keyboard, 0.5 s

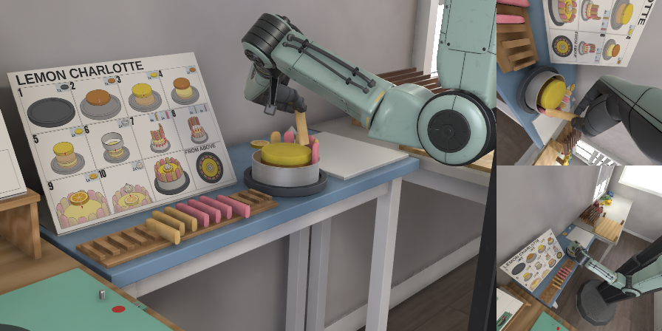R 98 299 1263, 67 51 55, -70 18 69, 0, tips 20 43 148, 22 68 150, 8 54 76, -14 52 67. Base. Camera 486, 1 32 95, 100 -2 0

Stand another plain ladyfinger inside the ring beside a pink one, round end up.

> d19 f5 w14 i7 e2 j4 thumb -1 -3 2 index -1 3 1
